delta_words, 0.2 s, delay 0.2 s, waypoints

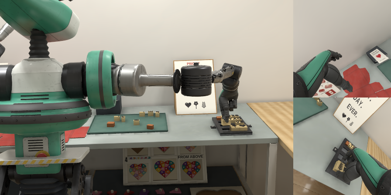R 306 489 1529, 4 98 -18, 0 18 98, 19, tips 15 24 124, 16 69 125, 7 45 62, -10 43 56, -22 42 51. L -406 150 1786, 0 100 0, -1 0 -100, 96, tips 15 12 123, 21 -106 124, 4 -106 125, -13 -107 122, -28 -104 102. Base. Camera 551, -1 25 97, 100 4 0

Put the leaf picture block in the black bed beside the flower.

R down 4 tipaway 0 close 16t501512497i501487497m500499501r500499501l501498501 L right 0 tipaway 0 B500500500
